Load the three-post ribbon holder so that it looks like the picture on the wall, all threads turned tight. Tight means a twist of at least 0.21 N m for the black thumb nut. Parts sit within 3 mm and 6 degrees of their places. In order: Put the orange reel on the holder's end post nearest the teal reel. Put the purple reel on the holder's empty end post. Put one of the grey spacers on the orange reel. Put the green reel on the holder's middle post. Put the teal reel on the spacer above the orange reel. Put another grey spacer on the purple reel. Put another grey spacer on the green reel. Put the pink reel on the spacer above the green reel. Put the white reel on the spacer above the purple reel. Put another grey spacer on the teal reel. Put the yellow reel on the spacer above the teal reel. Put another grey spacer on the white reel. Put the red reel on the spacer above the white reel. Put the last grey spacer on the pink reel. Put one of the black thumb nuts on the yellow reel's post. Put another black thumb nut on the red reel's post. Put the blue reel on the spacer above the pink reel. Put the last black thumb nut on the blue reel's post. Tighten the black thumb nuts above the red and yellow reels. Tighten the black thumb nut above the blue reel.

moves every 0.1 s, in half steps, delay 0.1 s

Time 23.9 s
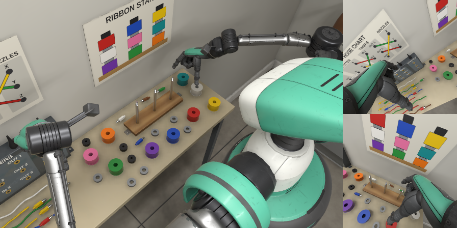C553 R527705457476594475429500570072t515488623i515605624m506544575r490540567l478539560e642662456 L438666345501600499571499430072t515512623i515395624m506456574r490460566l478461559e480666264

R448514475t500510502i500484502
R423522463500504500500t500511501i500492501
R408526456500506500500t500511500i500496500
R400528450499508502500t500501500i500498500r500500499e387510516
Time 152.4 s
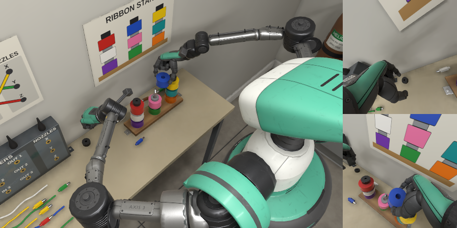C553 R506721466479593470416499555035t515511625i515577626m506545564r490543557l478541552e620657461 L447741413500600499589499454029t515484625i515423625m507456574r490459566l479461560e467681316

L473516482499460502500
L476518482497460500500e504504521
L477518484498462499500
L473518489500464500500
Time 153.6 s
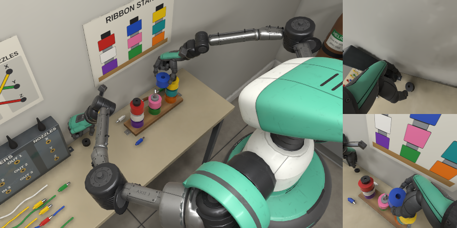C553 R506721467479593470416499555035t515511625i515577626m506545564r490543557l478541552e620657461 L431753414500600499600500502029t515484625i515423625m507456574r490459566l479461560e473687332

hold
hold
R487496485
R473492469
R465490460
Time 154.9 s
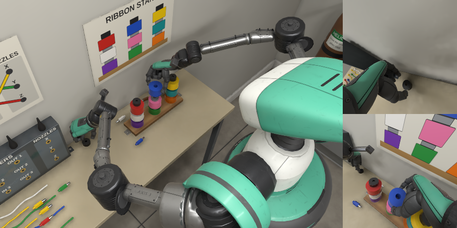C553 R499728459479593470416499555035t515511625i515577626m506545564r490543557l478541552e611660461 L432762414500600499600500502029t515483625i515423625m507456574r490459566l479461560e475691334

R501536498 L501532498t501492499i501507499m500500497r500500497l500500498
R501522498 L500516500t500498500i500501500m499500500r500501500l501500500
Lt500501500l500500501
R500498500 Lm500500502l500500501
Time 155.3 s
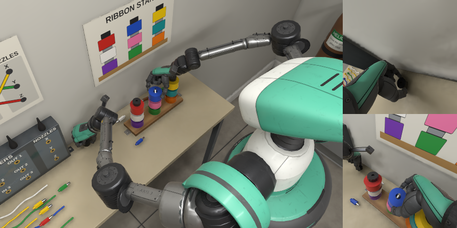C553 R499734459479593469416499555035t515511625i515577626m506545564r490543557l478541552e610662461 L432767413500600499600500502020t515478624i516428625m506456573r490460565l479461558e476692335

Rt500506499i500494499 Lt500498500i500502500
Rt500502500i500498500 Lt500495500i500504500
Rt500499500i500501500 Lt500495500i500504500
Rt500499500i500501500 Lt500495500i500504500
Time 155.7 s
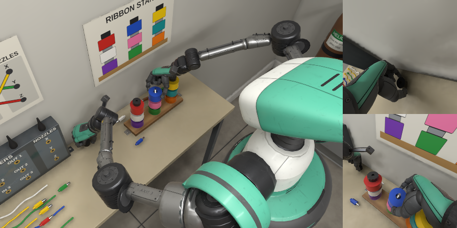C553 R499734459479593470416499555036t515511625i515577625m506545564r490543557l478541552e610662461 L432767414500600499600500502020t515477625i516428625m506456574r490460566l478461560e476692335

Rt500498500i500502500 Lt500496500i500504500
Rt500498500i500502500 Lt500499500i499500500
Rt500495500i500507500m500500502r500499501l500500501 Lt500496499i500504499m500500499r500499499l500500499
Rt500494500i500509500m500499505r500498503l501498503 Lt500493498i500507498m500500497r500500497l501500497
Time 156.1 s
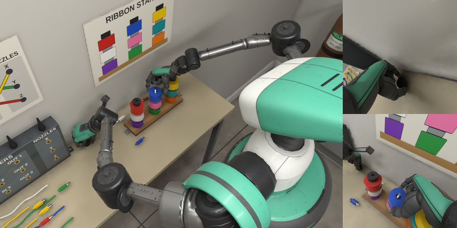C553 R499734459479593470416499555040t515508625i515580626m506545564r490543557l478541552e610662461 L432767414500600499600500502017t515474625i515430626m506456574r490460566l478461560e476692335

Rt500497500m500499507r500497504l500499505
Rm500500506r500499506 Lt500493499i501508499m500500497r500500497l501499497
Rt500501500m500500504l500500503 Li501507499m500500497r500500497l501500498
Rm500500503r500501503 Lm500500497l500500498
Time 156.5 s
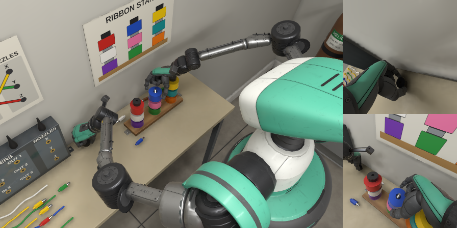C553 R499734459479593470416499555047t515504625i515588626m506544572r490540563l478540557e610662461 L432767414500600499600500502015t515474624i515431625m507456571r490460562l479460556e476692335

Rr500500502l500500502 Lt501492498m500500497r500500497l500500498
hold
Lm500500497r500499498l500499498
R500496500l501500501 L501496498
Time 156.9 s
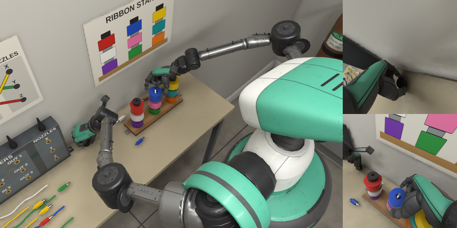C553 R499734459479593470416499555047t515505625i515589626m506544574r491540565l478539559e610662461 L432767414500600499600500502015t515473624i515431625m507456567r490460559l479460554e476692335

R502476501 L508474493
R508452503500502500500t500501500i500498500 L516446489t500493498m500499499r500499499l500499499
R520434510t500506500i500493500e530468500 L526422490500502500500
R535434517501502498500t500510500i500489500 L536410493
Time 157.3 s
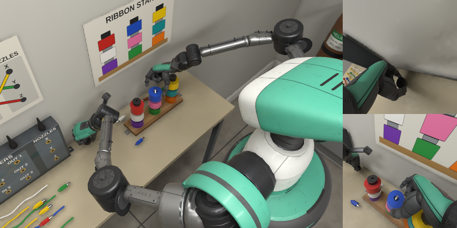C553 R500728459479593470417499555046t515505625i515587626m506544574r491540566l479539560e612660461 L434761412500600499600500502015t515474624i515431625m507456565r490459558l478459552e474690332

R554444529502504497500t500510500i500496500 L546406500498504499500e482466481
R568458540502504497500t500502500i500495500 L551410509498506499500e486466492
R582472548502504497500t500502500 L557418519498508499500e492470504
R591482553502504497500t500502500 L560428527498510499500e498478516
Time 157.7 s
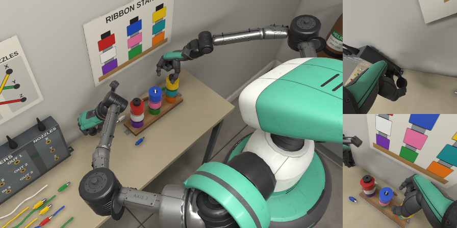C553 R511717466479594472418499558033t515514625i515579626m506544574r491540566l479539560e623655461 L443742413500600499600500498015t515474624i515431625m507455565r490459558l478459552e470684328

R594482555502504497500t500499500 L567432537498512499500e504482531
R595486554502504497500t501504499i501494499m500500499r500500499l500500499 L574440545498512499500e508482539
R589492551502504497500t500501500i500500499m500500501r500500501l500499500 L581446553500512500500e514482551
R581502545502504497500i500501500m500500501 L583450559500514500500
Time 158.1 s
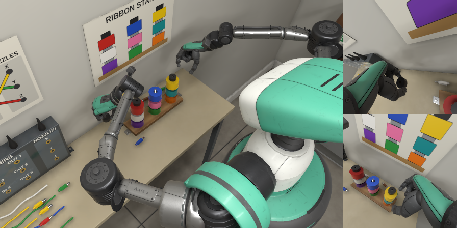C553 R533714478480595475420499561027t515517624i515574625m506544574r491540565l479539559e644657455 L460728422500600499599500490015t515474624i515431625m507455565r490459558l478459552e471679335

R563522536501504498500 L587454565500516500500
R546542526500504497500 L585458566498516499500
R526550515l500501500 L587458567500516500500
R511544506501502498500 L585460566500516500500e540476566
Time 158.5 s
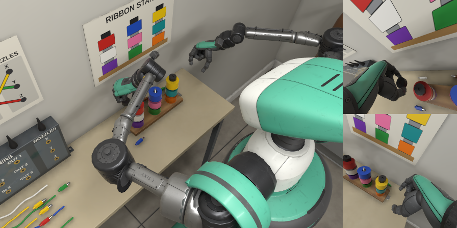C553 R543720484481595476422500563030t515516625i515577625m506544575r491540566l479538560e650660453 L475720434500600498598499480015t515474624i515431625m507455565r490459558l478459552e476677345

R503528500 L584464565500516500500e542474563
L577472560500516500500
R500500500 L564498547501514498500
L545524533501512498500
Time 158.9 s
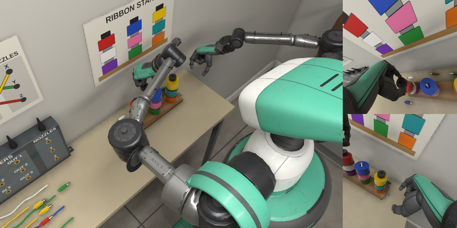C553 R544725484481595476422500563030t515516625i515577625m506544575r491540566l479539560e650661453 L492714447500600498595499469015t515474624i515431625m507455565r490459558l478459552e485673359

L524542518500510500500
L511544509
L503528502
L501512498503502500500
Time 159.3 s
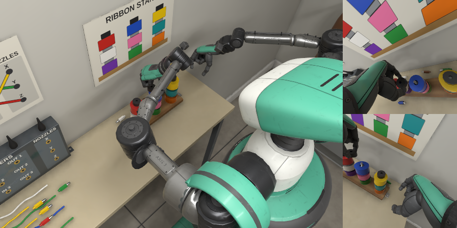C553 R544725485481595477422500563030t515516625i515577625m506544575r491540566l479539560e650661453 L496722451500600498593499464015t515474624i515431625m507455565r490459558l478459552e489676362

L500500500
hold
hold
hold
hold
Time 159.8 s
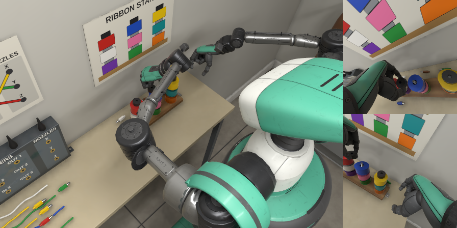C553 R544725484481595477422500563030t515516625i515577625m506544575r491540566l479539560e650661453 L497722451500600499593499463015t515474624i515431625m507455565r490459558l478459552e489677362

L507506513
L515512527
L518514532e529486528
L515512527e523476526
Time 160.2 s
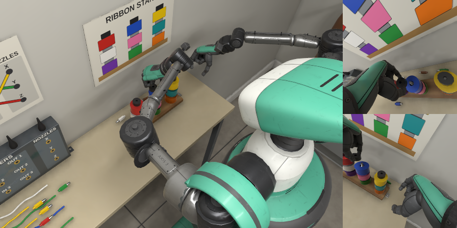C553 R543725484481595477422500563030t515516625i515577625m506544575r491540566l479539560e650661453 L499724455500600499593499463015t515474624i515431625m507455565r490459558l478459552e493676365

L509512515
L504516505500500500500
L498516499
L498514499
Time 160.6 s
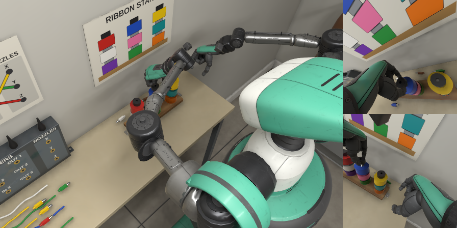C553 R544725485481595477422500563030t515516625i515577625m506544575r491540566l479539560e650661453 L500727457500600498593499463015t515474624i515431625m507455565r490459558l478459552e495674367

L501514498
L500514500
L500510500
hold
